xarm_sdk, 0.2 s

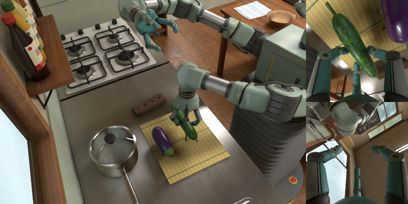R 510 -248 1317, 1 100 -1, -50 2 86, 80, tips 0 -48 147, 41 24 146, -41 24 146. L 512 -120 992, 2 -1 -100, 99 -17 2, 48, tips 0 36 147, 26 -16 146, -26 -16 146. Base. Camera 898 358 1770, -32 -60 -73, -83 55 -9
right.set_servo_cartesian([509.8, -247.9, 1317.3, 90.9, 30.2, -179.8])
right.set_gripper_position(478)
right.move_thumb(0.0, -48.4, 146.8)
right.move_index(41.1, 24.0, 146.4)
right.move_middle(-41.3, 24.2, 146.3)
left.set_servo_cartesian([511.6, -119.7, 992.1, 178.9, 0.5, 80.1])
left.set_gripper_position(289)
left.move_thumb(0.0, 35.6, 146.6)
left.move_index(25.7, -15.6, 145.5)
left.move_middle(-26.2, -16.0, 145.5)
base.move(0.0, 0.0, 0.0)

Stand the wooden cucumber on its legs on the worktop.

right.set_servo_cartesian([510.9, -247.5, 1316.5, 91.0, 30.2, -179.8])
right.set_gripper_position(480)
right.move_thumb(0.0, -48.5, 146.4)
right.move_index(41.5, 24.1, 146.5)
right.move_middle(-41.7, 24.3, 146.3)
left.set_servo_cartesian([512.2, -119.8, 990.8, 179.0, 0.6, 80.1])
left.set_gripper_position(198)
left.move_thumb(0.0, 33.6, 146.1)
left.move_index(25.2, -14.1, 145.5)
left.move_middle(-26.1, -14.6, 146.0)
